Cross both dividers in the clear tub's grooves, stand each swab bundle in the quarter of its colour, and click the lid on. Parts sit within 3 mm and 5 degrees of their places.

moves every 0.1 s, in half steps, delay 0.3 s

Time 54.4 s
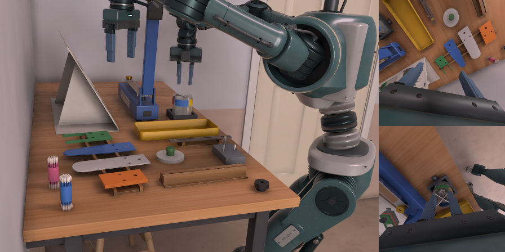C518 R498576602500600500600500495028e561515641 L455546519499600501463501407083e499502460

R512464582500506500500 L460556416499480502500e516526460
R512464567500506500500 L465554412499482502500e515528463
R511466557502506499500 L469552409501482502500e517528462
R511468547502506499500 L472548406501482502500
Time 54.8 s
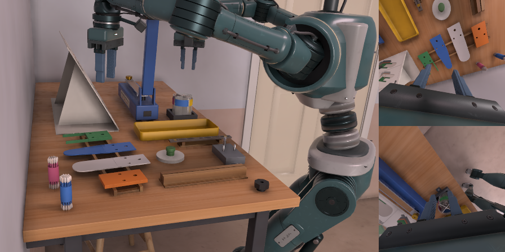C518 R501566620500600500599500489028e570511648 L447557500497600502479501402047e502509448

R511470539500506500500 L476544405499482502500
R511470532500506500500 L480542404499484502500
R512472528500506500500 L480542404499484502500
R511474526500506500500 L480544406499482502500
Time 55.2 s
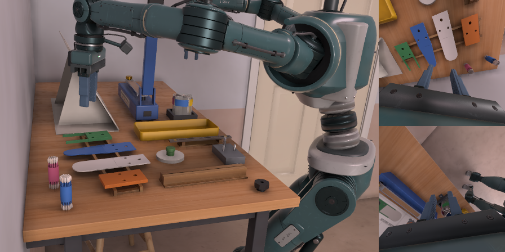C518 R503558632500600500599500485028e575509651 L441568480495600501492501400042e506515440

R511476524502506499500 L482546414499480504500
R509482516502506499500 L488540435499482504500
R505488509500506500500 L491532461501484502500
L496518485500490500500
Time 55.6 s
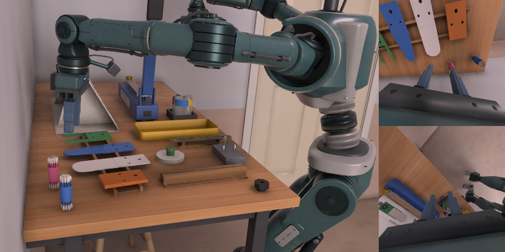C518 R506553638500600500598500481028e579507653 L436577460494600500505500400042e510521434

hold
hold
R500500500
L498502501
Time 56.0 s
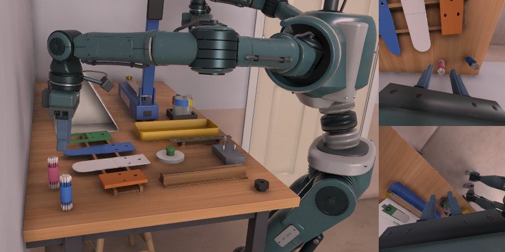C518 R507550639500600500597500478028e580506653 L435583453493600499515500401042e511523432

L489506499
L482512495
L478514494499500502500
L478516494
L482518495
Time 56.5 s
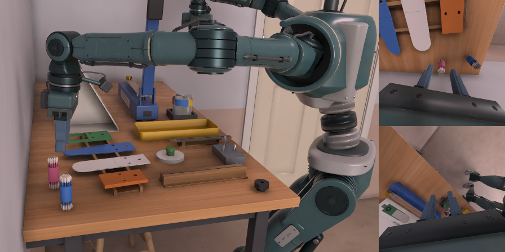C518 R507550639500600500597500478028e580506653 L434584453493600499515500401042e510523433

L486522495
L493522498
L498520499
L500512500
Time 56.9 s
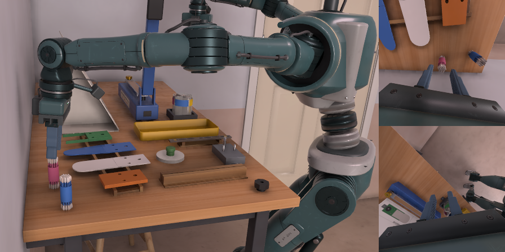C518 R507550639500600500597500478028e580506653 L429588451492600498515500401042e507524436

hold
hold
hold
L500500500500500500478
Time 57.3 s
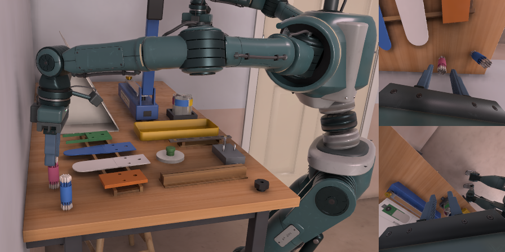C518 R507550639500600500597500478028e580506653 L429591451492600498515500401042e506525438

hold
hold
hold
hold
hold
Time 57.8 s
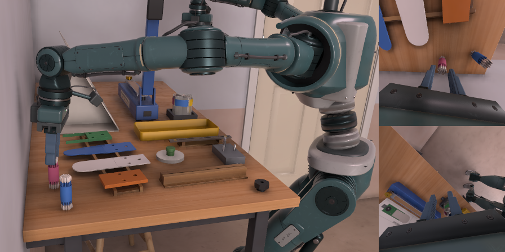C518 R507550639500600500597500478028e580506653 L429591451491600498515500401028e506525438

L507474504e507486494
L515448510500502500500
L533430528
L548428547500504500500
L561438562500506500500
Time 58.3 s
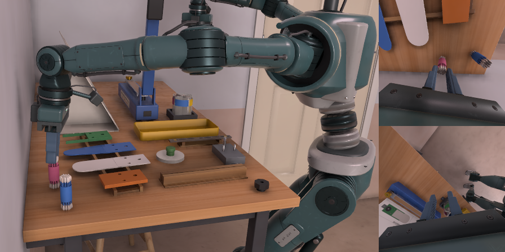C518 R507551639500600500597500478028e580506653 L429589451492600498515499401022e507524437

L568452573
L569466578501504498500
L570476582501504498500
L571484584500504500500e502494499
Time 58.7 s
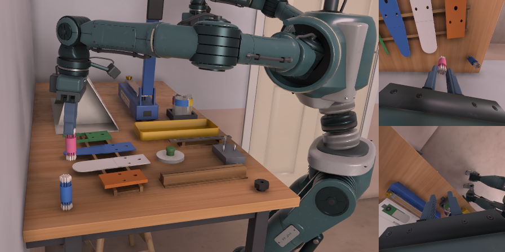C518 R507550639500600500597500478028e580506653 L439575460491600499512500401022e513521431

L571490586500504500500e501486502
L572494588
L572498588501502498500
L569502587501504498500
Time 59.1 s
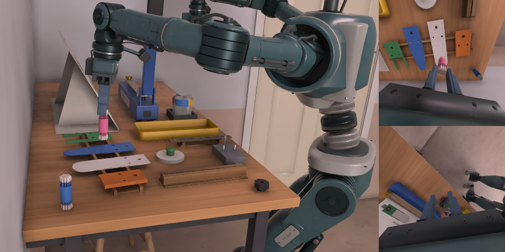C518 R507550639500600500597500478028e580506653 L453569478491600499509500400022e515521429

L568502587
L568502589500504500500
L567502592500504500500e466464551
L565504592502504499500e465460561
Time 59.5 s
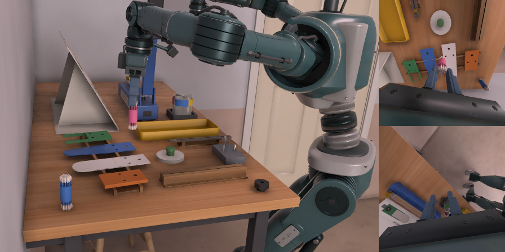C518 R507550639500600500597500478028e580506653 L468568496491600499507500400022e512518432

L559502594502504499500
L555500595
L552498598501504498500
L548496601502506499500e471466599
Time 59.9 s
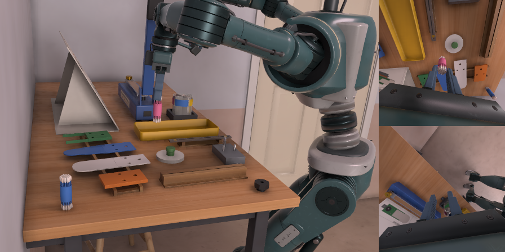C518 R507550639500600500597500478028e580506653 L483569516491600499504499400022e505511443

L543496602e477466606
L533492605500504500500e482474609
L523490608500506500500e488482609
L509486609502506499500e496488607
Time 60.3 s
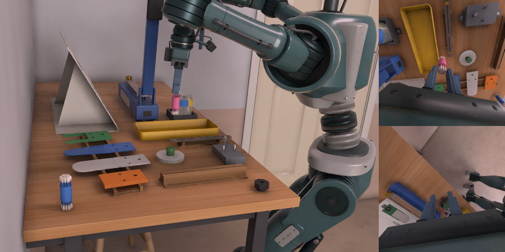C518 R507550639500600500597500478028e580506653 L494569536492600500501500400022e497504462

L499484608502506499500
L486482608502508499500
L475484606500508500500
L471488605501508502500
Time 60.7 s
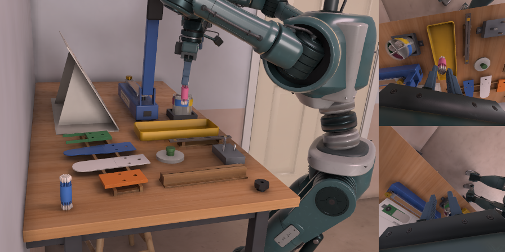C518 R507550639500600500597500478028e580506653 L499567559492600500497500400022e495499486

L473496599501508502500
L479512574502508501500
L484522546502508501500
L491518519
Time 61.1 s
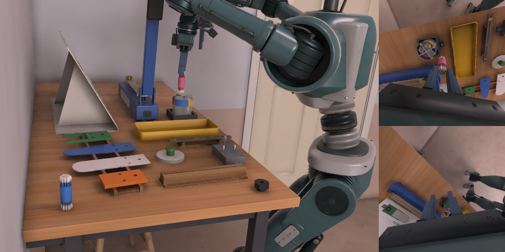C518 R507550639500600500597500478028e580506653 L495563582492600500492500400022e497501508

L496506507500502500500
hold
hold
L502506501501500502500
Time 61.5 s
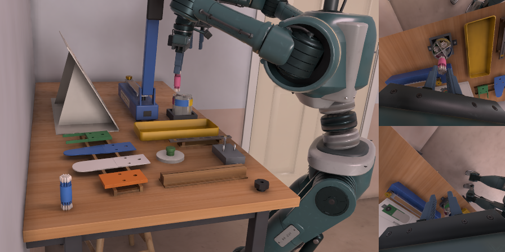C518 R507550639500600500597500478028e580506653 L492566594492600501487500401022e499505518

L505512505
L505518503
L502522501
L500530500
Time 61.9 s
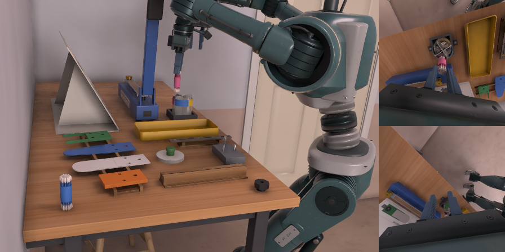C518 R507550639500600500597500478028e580506653 L492567594492600501487500401022e499506519

L500536500
L502548499e497516503
L500554500e497520505
L500550500e497520503
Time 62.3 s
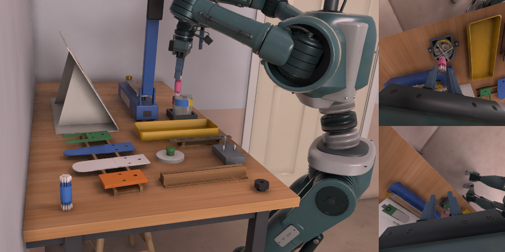C518 R507550639500600500597500478028e580506653 L493572595491600501487500401022e499508519

L500538500
L502522499
L500512500
hold
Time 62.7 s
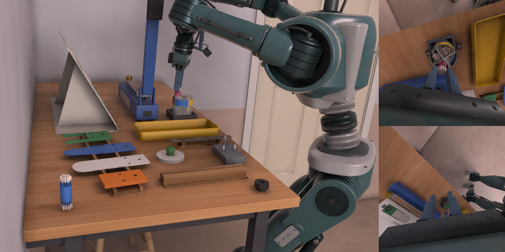C518 R507550639500600500597500478028e580506653 L493582595491600501487500401022e498512520

hold
hold
L500500500499500498506
hold
